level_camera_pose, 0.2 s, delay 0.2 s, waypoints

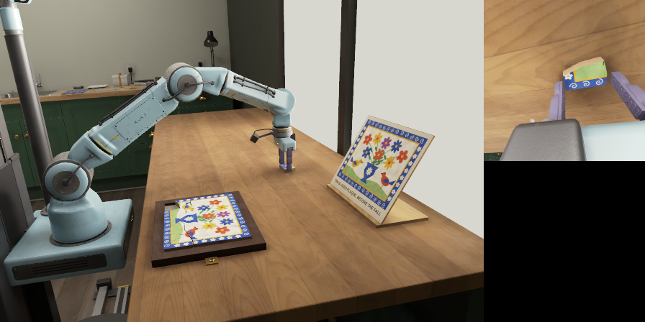R 117 373 1145, 0 100 0, 21 0 -98, 63. Base. Camera 397, -2 30 95, 100 5 0
R529593536500600500521500402063 B500500500

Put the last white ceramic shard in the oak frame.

R529594536500600500520500402051
